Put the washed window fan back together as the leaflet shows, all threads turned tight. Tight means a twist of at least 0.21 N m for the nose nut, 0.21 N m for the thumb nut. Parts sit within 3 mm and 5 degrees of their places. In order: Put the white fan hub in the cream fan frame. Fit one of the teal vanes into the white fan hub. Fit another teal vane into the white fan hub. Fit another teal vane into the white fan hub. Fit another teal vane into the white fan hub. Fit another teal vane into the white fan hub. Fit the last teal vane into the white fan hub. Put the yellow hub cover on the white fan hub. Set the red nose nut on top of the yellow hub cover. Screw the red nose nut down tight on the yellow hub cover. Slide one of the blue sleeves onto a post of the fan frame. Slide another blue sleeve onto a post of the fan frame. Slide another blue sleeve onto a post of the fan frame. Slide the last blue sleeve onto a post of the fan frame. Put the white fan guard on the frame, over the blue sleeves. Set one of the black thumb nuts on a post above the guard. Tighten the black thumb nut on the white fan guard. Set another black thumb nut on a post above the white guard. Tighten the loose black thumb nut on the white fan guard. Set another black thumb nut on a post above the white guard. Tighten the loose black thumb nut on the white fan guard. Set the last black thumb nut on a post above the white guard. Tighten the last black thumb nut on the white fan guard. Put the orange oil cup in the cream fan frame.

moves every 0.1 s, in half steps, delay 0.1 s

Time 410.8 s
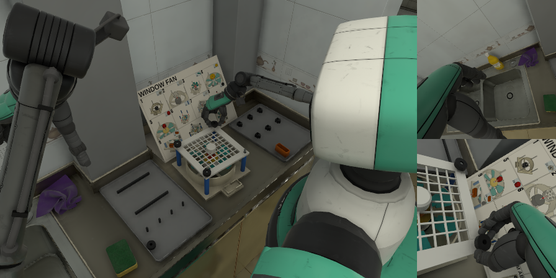C543 R508702487500600501400500495022t516527625i524565626m506564626r490540566l479539559e588638432 L443583334500600501587500451096t515512623i521394624m504394625r487393622l472396602e455591259

Rt500514496i499493498m500496498r500500497l500500497
R502500499500514500500l501500497
R500498500500546500500i499493498r500500497
R499498498499572498500t500514496m500495498r500500497l501501498
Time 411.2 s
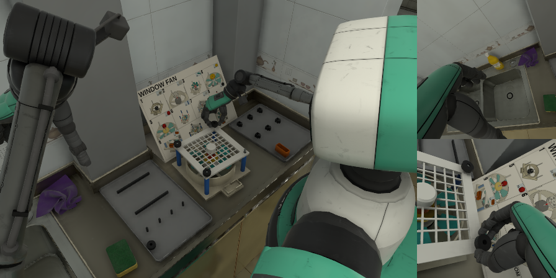C543 R508702487500600501400500497020t515528624i524564626m506564625r490540563l479539557e589638431 L444582334500600501587500451096t515512623i521394624m504394625r487393622l472396602e455591259

R499498496498582501500t501514496l500500498e547504488
R499498496499584502500t502515496i499493498m499494498r500500497l500500498e524538470
R500498500499588502500t504514496l500500498e504556459
R501498502500596500500t505514496r500501497l500501498
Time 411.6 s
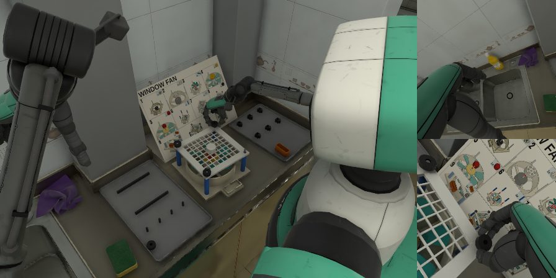C543 R508702487501600500413501550020t512529624i524563625m506565625r490540560l479539555e598640428 L444583334500600501587500451096t515512623i521394624m504394625r487393622l472396602e455591259

R501498502500604500500i498493498m500493497l500501498
R501498502500610500500
R501498502500614500500r499501498l500501499
R501498502499614498500
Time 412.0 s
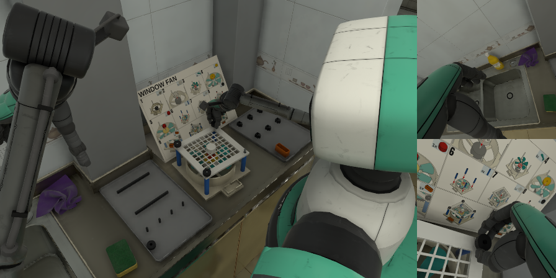C543 R508702487499600500479500598020t515529624i524563626m506564625r491541558l479540552e586654419 L443583334500600501587500451096t515512623i521394624m504394625r487393622l472396602e455591259

R501500502499614498500
R501500502499614498500m500495499r500502499l500501499
R500500500499606498500
R500498500499566496500
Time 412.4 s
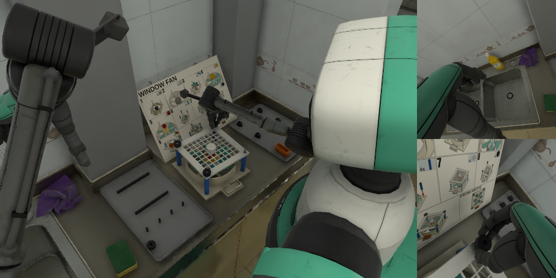C543 R508702487499600501549500587020t515528624i524562625m506563624r490542556l478541551e568655416 L443583334500600501587500451096t515512623i521394624m504394625r487393622l472396602e455591259

R500498500497526497500
R502500499
hold
Rt503512497i499496498m500496498
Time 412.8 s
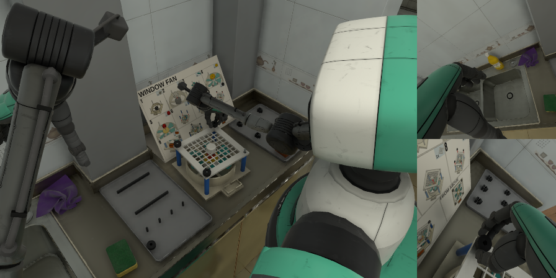C543 R508702487500600501573500569020t514528624i524562625m506564625r490543556l478542551e557652416 L443583334500600501587500451096t515512623i521394624m504394625r487393622l472396602e455591259

Rt501504499i500498499m500499499
Rt500499500i500501500m500501500
Rt500499500i500501500m500501500
R502500499500494500500t500498500i500502500m500502500
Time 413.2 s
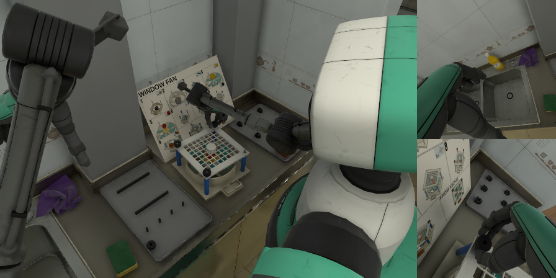C543 R508702487500600500573500569022t514527624i524563625m506564625r490543556l478542551e557652416 L443583334500600501587500451096t515512623i521394624m504394625r487393622l472396602e455591259

R500500500500456500500t500498500i500503500m500503500e554518505
R500500500500414500500t500497500i500503500m500503500
R501498498500392500500
R501496498500386500500t500499500
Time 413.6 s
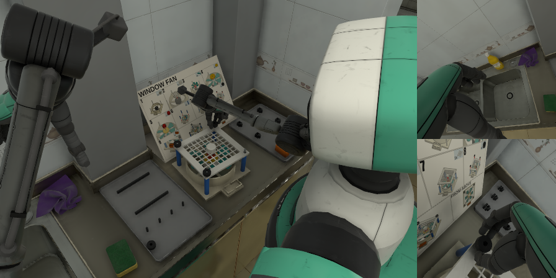C543 R508702487500600500539500592028t514523624i524567625m506568625r490543556l478542551e574656417 L443583334500600501587500451096t515512623i521394624m504394625r487393622l472396602e455591259

R501498498500386500500t501501500i500502500m500501500r500499502l500499501e613478522
R499498496501386502500r500498506l501498505
R499498496501388502500r500498504l500498504
R499498498501392502500i500501500m500501500r500497504l501498506
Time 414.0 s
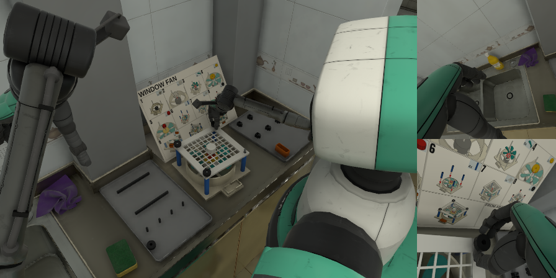C543 R508702487501600500469500595030t514523624i524568625m506569625r490542558l478541552e590652421 L444582334500600501587500451096t515512623i521394624m504394625r487393622l472396602e455591259

R500498500501400502500r500498504
R501498502501408502500l501500504
R501498504500412500500t500505500i500496500m500496500r500501504
R501500504500412500500
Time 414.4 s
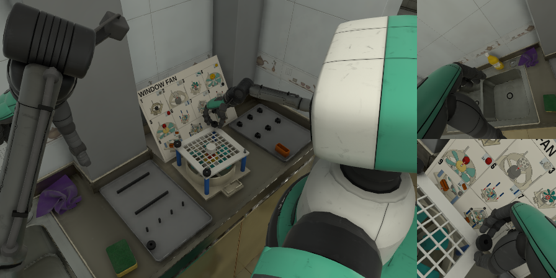C543 R508702487501600500409501542030t515524624i524569625m506569625r490539564l479539559e596641428 L444582334500600501587500451096t515512623i521394624m504394625r487393622l472396602e455591259

R499498502501414502500t500505500i500496500m500496500
R498498499501440502500t500504500i500501500m500496500
R498498499501474502500t500504499i500498500m500499500
Rt501510497i499496499m500497499r500500497l500500498
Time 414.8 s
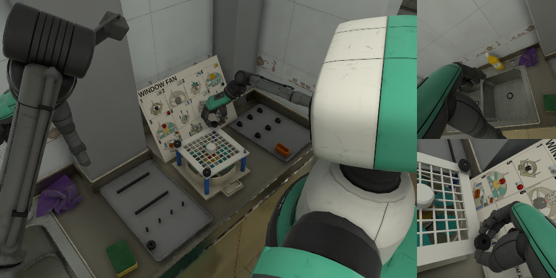C543 R508702487500600501400500493023t515527625i524567625m506565625r490540566l479539560e587640430 L443583334500600501587500451096t515512623i521394624m504394625r487393622l472396602e455591259

R500498500500504500500t501515495i499493498m500496497
R500500500500536500500m500495498r500500497l501500497
R499500498498574501500t501515496i499493498m500494498r500500497e556514483
R499496496498592501500r500500497l501500498e545538463
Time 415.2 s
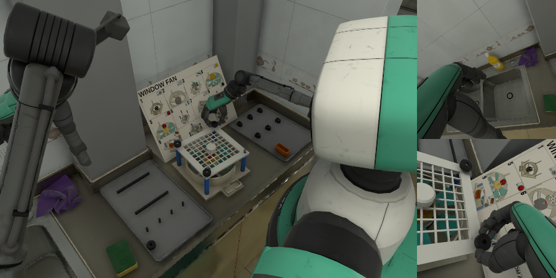C543 R508702487501600500401501510021t514529624i524565625m506565625r490540563l479540557e593642428 L443583334500600501587500451096t515512623i521394624m504394625r487393622l472396602e455591259

R499496498501596502500r500500497l500500498e519554452
R500498500501600502500i499494499r500500497l500500498
R501498502500606500500
R501498502500612500500t504514496r500501497l500501498
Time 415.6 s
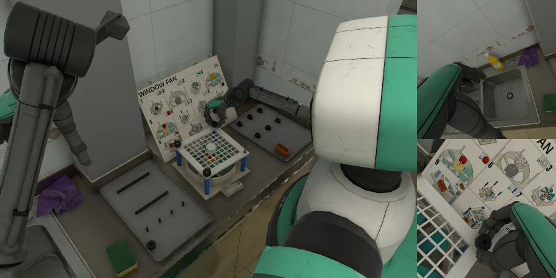C543 R508702487500600500425500566021t513529624i524565625m506565625r490540560l479540555e595650421 L444582334500600501587500451096t515512623i521394624m504394625r487393622l472396602e455591259

R499498502500614500500
R499498504499614498500
R501498504499612498500r499501499l500501498
R501500502499612498500
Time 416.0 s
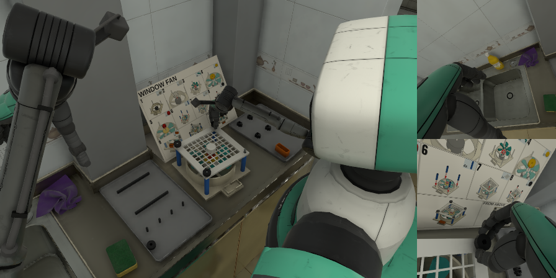C543 R508702487499600499496501600021t514528624i524564625m506564625r491541557l479541553e581658414 L444582334500600501587500451096t515512623i521394624m504394625r487393622l472396602e455591259

R501500504499614498500
R501500502499596496500t502509498i500497499m500497499
R501500502499554496500t501502500i500501500m500499500l500500501
R501500502499518498500t501500500i500502500m500501500
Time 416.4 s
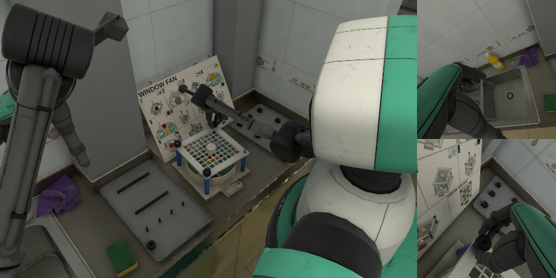C543 R508702487499600500570500571021t514527624i524564625m506564625r490541557l478541551e555654412 L443583334500600501587500451096t515512623i521394624m504394625r487393622l472396602e455591259

R502500501499504498500t501499500i500503500m500502500
R502500499499484498500t501499499i500503500m500503500
R500500500499442498500t501499499i500503500m500503500
R500500500500404500500r501500500e607536501
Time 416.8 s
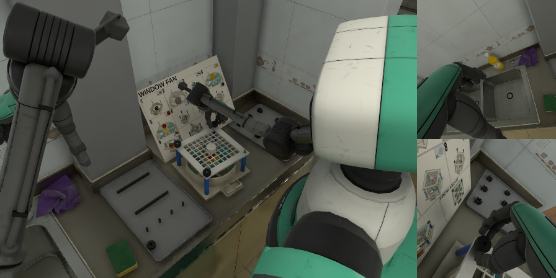C543 R508702487500600500566500575027t514524624i524567625m506566625r490541557l478541552e560656412 L443583334500600501587500451096t515512623i521394624m504394625r487393622l472396602e455591259

R501498498500390500500
R503496497502386499500
R501496498502386499500
R499498498500386500500i500501500m500501500r500498503l501498503
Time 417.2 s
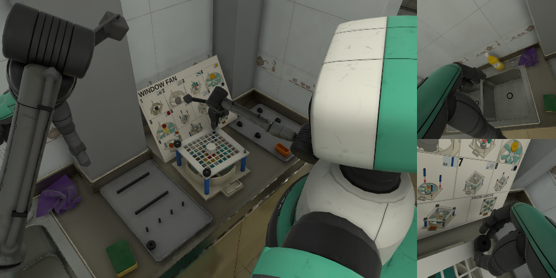C543 R508702487501600500503500600029t515524624i524568625m506568625r491541557l478541552e578659413 L444582334500600501587500451096t515512623i521394624m504394625r487393622l472396602e455591259

R498498499500386500500r499499506l500499503
R498498501501390502500l501498505
R501498502501398502500r500499503
R501498502499404502500t500500501i500499500m500499500r500500504l501499504e503452543
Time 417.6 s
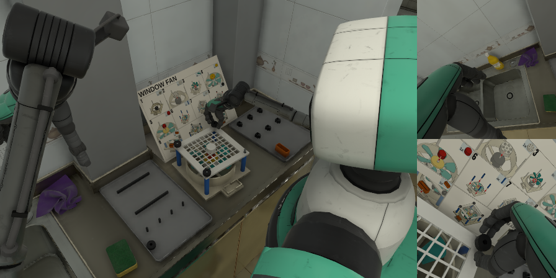C543 R508702487501600501423501564030t515524624i524569625m506569625r490540562l479539556e595649422 L443583334500600501587500451096t515512623i521394624m504394625r487393622l472396602e455591259

R501498502498404501500t500503500i500496500m500496500
R501498504500404500500t500504500l500500502
R499498502501428502500t500504500i500496500m500496500
R498498501499466502500t500503500i500501500m500501500
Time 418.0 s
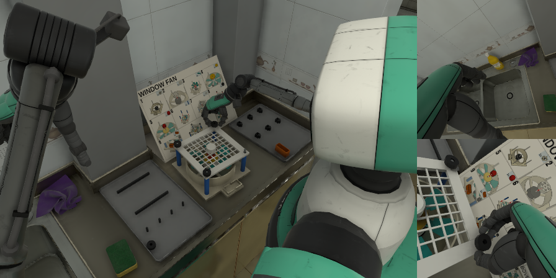C543 R508702487501600500400501501024t515526624i524566625m506565625r490540566l479539560e586643428 L444582334500600501587500451096t515512623i521394624m504394625r487393622l472396602e455591259

Rt500501500i500499500m500499500
R501498498t501506498i499497499m500497499r500500499l500501498
R501500498500528500500t501512497i499494498m500494498r500500497l501500497
R499500498500570500500t501513497i499494498l501500497e551526474
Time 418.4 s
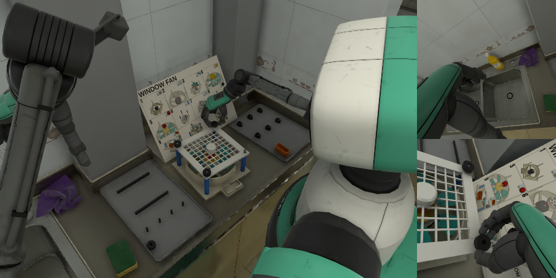C543 R508702487500600500400500495022t515528624i524565625m506565625r490540565l479539559e587643428 L444582334500600501587500451096t515512623i521394624m504394625r487393622l472396602e455591259

R500498500500596500500i499494499m499494498r500500497l501500497e544548453
R502496499501602502500r500500497e524552449
R502496501501604502500l500500498
R501498502500608500500m500493498r500500497l500500498
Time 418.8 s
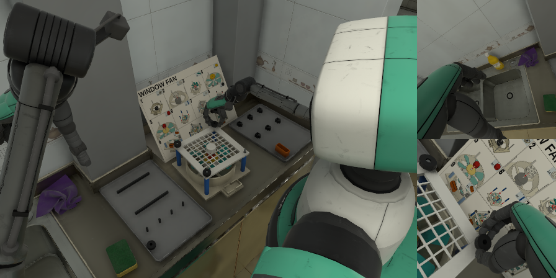C543 R508702487500600500419500558020t514529624i523565625m506565625r490540561l479539555e593653419 L444582334500600501587500451096t515512623i521394624m504394625r487393622l472396602e455591259

R501498502500612500500
R501498502502614499500i499493498r500501497l500501498
R501500502502614499500
R501500504499612498500
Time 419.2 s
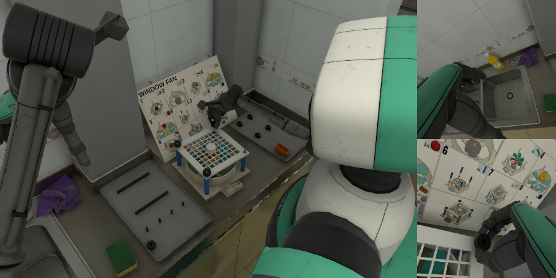C543 R508702487499600500486500599020t515528624i523564625m506563625r490540558l479540553e579661411 L443583334500600501587500451096t515512623i521394624m504394625r487393622l472396602e455591259

R501500504499612498500m500495498r500501498l500501499
R501500502499612498500
R501500502499596498500t502514496i500496499m500496498l500501499
R500500500499554498500r499502499
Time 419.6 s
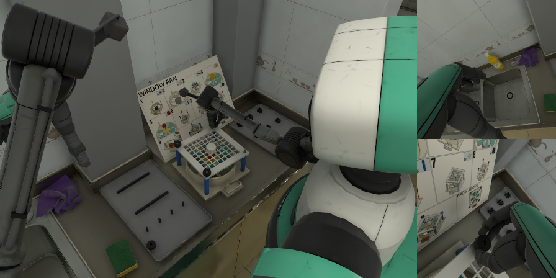C543 R508702487499600501561500579020t514527624i523563625m506563625r490541556l478541552e556656410 L443583334500600501587500451096t515512623i521394624m504394625r487393622l472396602e455591259

hold
R502498501499502498500
hold
Rt502508498i499497499m500497499
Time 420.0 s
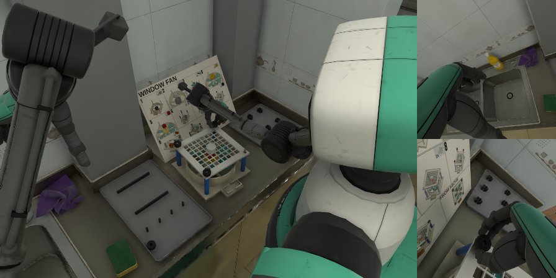C543 R508702487500600501572500569020t514528624i524563625m506563625r490543556l478542551e553654410 L444583334500600501587500451096t515512623i521394624m504394625r487393622l472396602e455591259

R501500502t500501500i500499500m500499500
R502500501500502500500t500499500i500501500m500501500
R502500501t500499500i500502500m500502500
R501500502500484500500t500499500i500503500m500503500
R501500502499442498500t500499500i500503500m500503500e564528497
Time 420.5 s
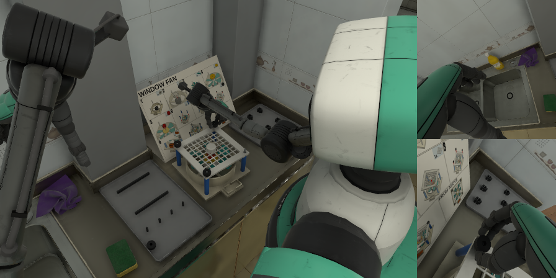C543 R508702487500600501573500568024t514525624i524564625m506564625r490543556l478542551e553654410 L443583334500600501587500451096t515512623i521394624m504394625r487393622l472396602e455591259

R502500499499406498500
R501498498500390500500t500499499
R501496498501386502500t500500499
R499496498502386501500t500501500i500502500m500501500r500499502l500500502
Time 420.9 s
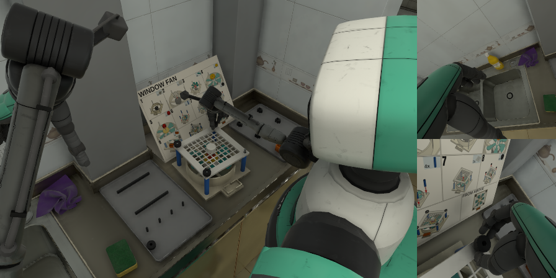C543 R508702487500600500514500599028t514523624i524567625m506567625r490543556l478542551e576661410 L443583334500600501587500451096t515512623i521394624m504394625r487393622l472396602e455591259

R498498499502386499500m500502500l500499504
R498498499500386500500t501501500r500498506l500499503
R500498500501388502500t501500500r500499503l501498505
R501498502501392502500r501497504
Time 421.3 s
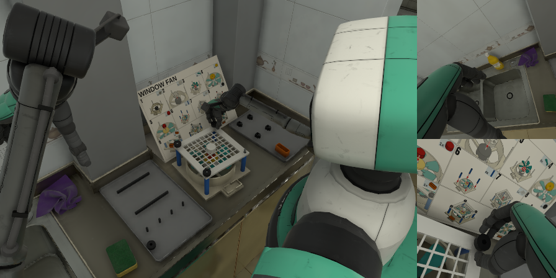C543 R508702487502600500436501577029t514524624i524569625m506569625r490541560l478541555e592654418 L443583334500600501587500451096t515512623i521394624m504394625r487393622l472396602e455591259

R501498502501396502500t500502500i500498500m500498500r500499505l501499504
R501498502498398501500t500504500i500496500m500496500
R500500500498402501500
R498496501499436502500t500503500i500501500m500496500
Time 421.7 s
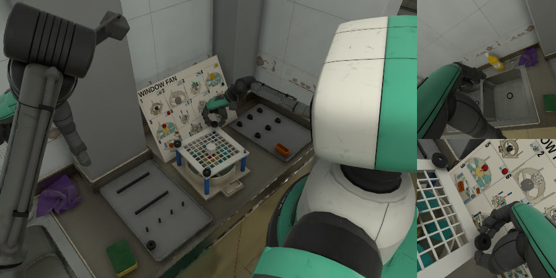C543 R508703487502600501402501521026t515526624i524567625m506567625r490540565l479539559e590647425 L444582334500600501587500451096t515512623i521394624m504394625r487393622l472396602e455591259

R498498499499474502500t500503500m500501500
R500498500501496502500i499498500m500499500
R500498500500506500500t501509498i499494499m500497499r500501498l500500498
R500498500500540500500r500500497l501500497
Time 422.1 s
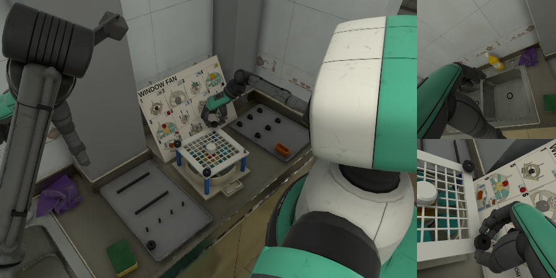C543 R508702487500600500400500492024t515527624i524567625m506566625r490540566l479539559e584645427 L443583334500600501587500451096t515512623i521394624m504394625r487393622l472396602e455591259

R499498498500580500500t501510498i499494499m500495499r500500497e550536464
R499498498501600502500t501511497m500495498r500500497l501501497e532562438
R502498499501606502500t502512497i499494499m500494498r500500497
R501498502501610502500t503514496i499494498l500500498e483552443
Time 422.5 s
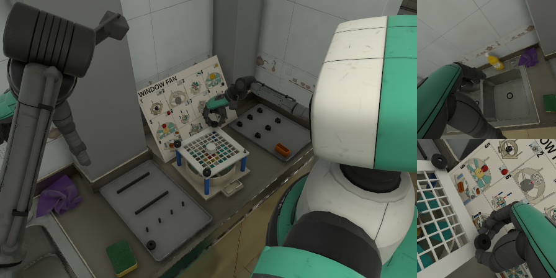C543 R508702487501600500408500539021t514528624i524565625m506565625r490540562l479539556e591652420 L444582334500600501587500451096t515512623i521394624m504394625r487393622l472396602e455591259

R501498502500612500500i499493498m500493498r500501497l500500498
R501498502500612500500l500500498
R501498502500612500500r500501497l500501498
R499498502500612500500
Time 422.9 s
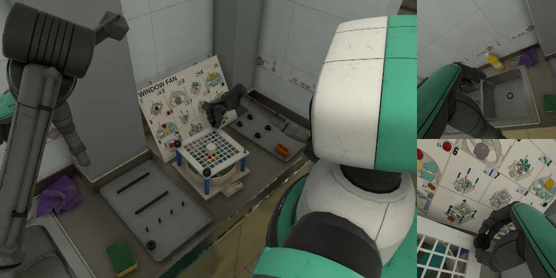C543 R508702487499600500464500593020t515529624i524565625m506564625r490541559l479540553e583661409 L443582334500600501587500451096t515512623i521394624m504394625r487393622l472396602e455591259

R499500504499612498500
R501500504499614498500m500496498r500501499l500501499
R501500502499612498500t502513497i499496499m500497499
R499500502499580496500t501506499i500498500m500499500
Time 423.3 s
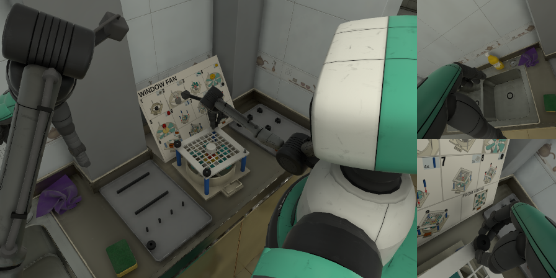C543 R508702487498600500544500590020t514527624i524563625m506562625r490541557l478541552e561661406 L443582333500600501587500451096t515512623i521394624m504394625r487393622l472396602e455591259

R501500502499536496500t501500500i500501500m500500501r500499500l500499501
R502500501499510498500t501499500i500502500m500501500
Rt502499500i500503500m500502500
R501500502499468498500t501499500i500503500m500503500e533518498
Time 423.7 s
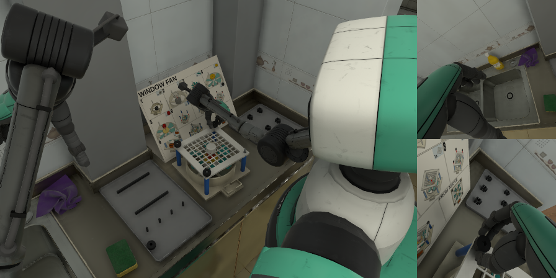C543 R508702487500600501573500568024t513524625i524564625m506563625r490541557l478541552e551655408 L443583334500600501587500451096t515512623i521394624m504394625r487393622l472396602e455591259

R501500502499422498500t501499500i500503500m500503500
R499500498499394498500
R501498498500388500500t500500499
R501496498500386500500e612512510
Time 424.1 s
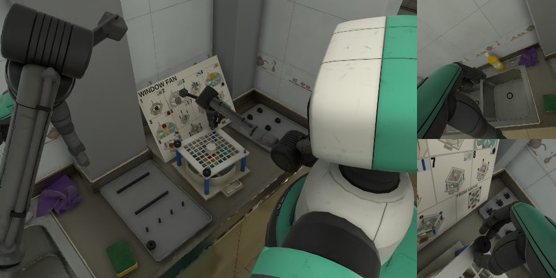C543 R508702487501600500526500597029t514523625i524568625m506567625r490541557l478540552e569663406 L443583334500600501587500451096t515512623i521394624m504394625r487393622l472396602e455591259

R499496498500386500500t500501500i500501500m500502500r500499502l501500502
R498498499500386500500r500499506l501498503
R498498499501386502500i500501500m500502500r500500505l501499505
R499498498501388502500r500500503
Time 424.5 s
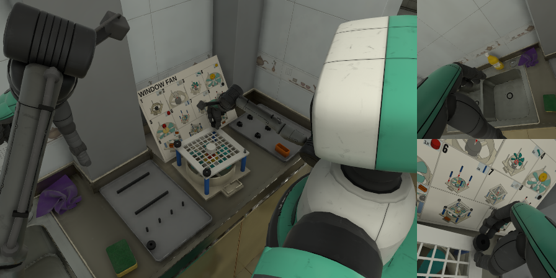C543 R508702487501600500447501585030t515523624i524568625m507568625r490540561l479539555e587659413 L444582334500600501587500451096t515512623i521394624m504394625r487393622l472396602e455591259

R500498500501390502500t500501500m500499500r500500505l500500503
R501498502501392502500t500505500i500496500m500495500l500500503
R501500502501392502500
R498498501501414502500t500505500i500496500m500495500
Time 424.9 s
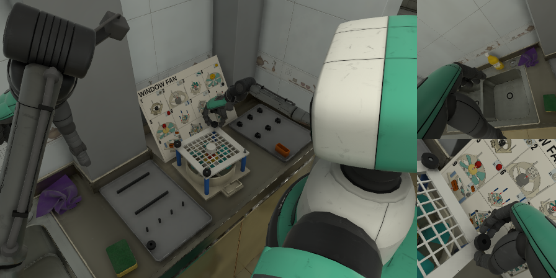C543 R508703487501600501402501522025t515526624i524567625m507566625r490540566l478539559e587649424 L444582334500600501587500451096t515512623i521394624m504394625r487393622l472396602e455591259

R498498501499456502500t500505500i500501500m500501500
Rt500503499i500499499m500499499
R501498498500500500500t501509498i499496499m500497499r500501498l500500498
R499498498500526500500t501513496i499492498m499493497r500500497l501500497
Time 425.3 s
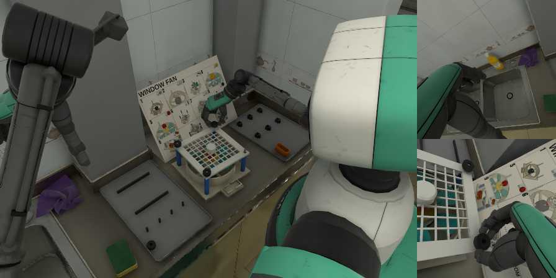C543 R508702487500600500400500492022t515528625i524567625m506565625r490540566l479539560e583647426 L443583334500600501587500451096t515512623i521394624m504394625r487393622l472396602e455591259

R500498500500566500500t501513496e545530470
R499498498498594501500t502514496i499493498m500493497r500500497l501501497e542548452
R502496499501604502500r500500497e520554442
R500496500501608502500r500500497l500500498
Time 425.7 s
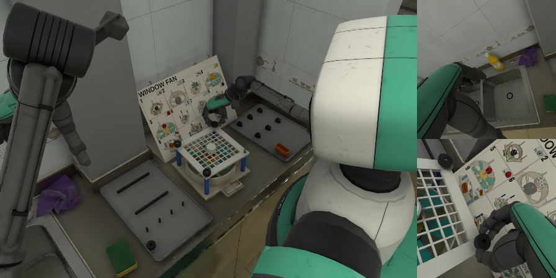C543 R508703487501600500409501541020t514529624i524565625m506564625r490540563l479540556e589655417 L444583334500600501587500451096t515512623i521394624m504394625r487393622l472396602e455591259

R500496500500610500500r500500497l500500498
R501498502500612500500
R501498502500612500500m499493498r500500497l500501498
R501498502500612500500
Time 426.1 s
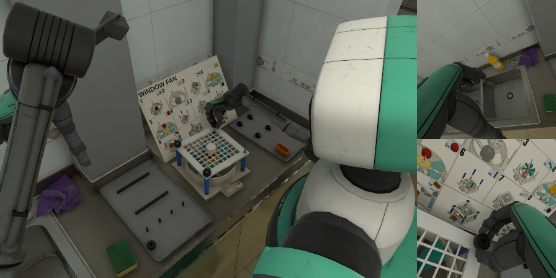C543 R508703487500600500466500594020t515529624i524565625m507564625r491540559l479540554e579663407 L443582334500600501587500451096t515512623i521394624m504394625r487393622l472396602e455591259

R501498502499612498500
R499500504499614498500m500495499r499501499l500501498
R499500504499614498500
R499498502499596498500
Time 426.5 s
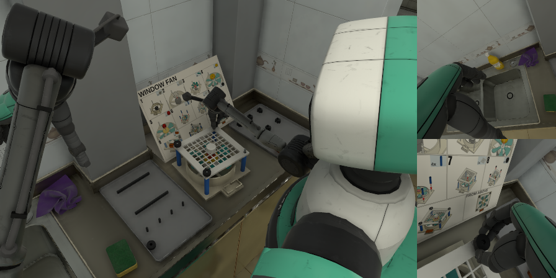C543 R508703487499600500536501593020t514527624i523564625m506562625r490540558l479541552e563662405 L443583334500600501587500451096t515512623i521394624m504394625r487393622l472396602e455591259

R501498502499552498500t504516496i500496500r500502499
R501498502499516498500
hold
R501500504499500498500
